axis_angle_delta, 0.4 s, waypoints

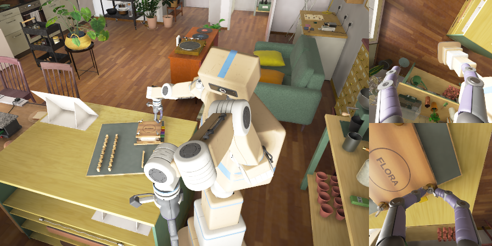R 247 -689 94, -1 0 -100, -61 -79 1, 18, tips 0 -17 146, 0 17 146. L 339 423 615, 0 0 -100, 0 -100 0, 126, tips 0 75 146, 0 -74 147. Base. Camera 371 775 1241, -16 -76 -63, -97 22 -1

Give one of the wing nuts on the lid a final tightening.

right position: 0.1 0.0 4.3; rotation: -0.36 -0.67 -0.65 0.7; gripper: 1.8; thumb: 0.0 -0.1 0.0; index: 0.0 0.0 0.0
left position: 0.0 0.0 0.0
base: 0.0 0.0 0.0
